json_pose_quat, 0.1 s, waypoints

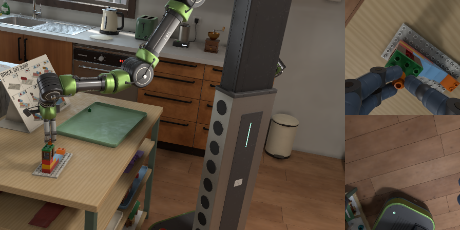R 307 -569 99, 4 -6 -100, -83 -56 0, 126, tips 0 -75 146, 12 74 147, -12 74 147. L 110 753 145, -4 -2 -100, 99 -13 -4, 4, tips 0 10 145, 12 -9 146, -12 -13 146. Base. Camera -1173 1130 814, 75 -54 -38, -54 -83 12
{"right": {"position": [0.307, -0.569, 0.099], "rotation": [0.018, 0.882, -0.470, 0.032], "gripper": 0.126, "thumb": [0.000, -0.075, 0.146], "index": [0.012, 0.074, 0.147], "middle": [-0.012, 0.074, 0.147]}, "left": {"position": [0.110, 0.753, 0.145], "rotation": [0.006, -0.750, -0.661, 0.023], "gripper": 0.004, "thumb": [0.000, 0.010, 0.145], "index": [0.012, -0.009, 0.146], "middle": [-0.012, -0.013, 0.146]}, "base": [0.000, 0.000, 0.000]}

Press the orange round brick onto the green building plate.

{"left": {"position": [0.111, 0.753, 0.136], "rotation": [0.005, -0.750, -0.661, 0.026], "gripper": 0.000, "thumb": [0.000, 0.000, 0.141], "index": [0.012, -0.003, 0.144], "middle": [-0.012, -0.002, 0.141]}}
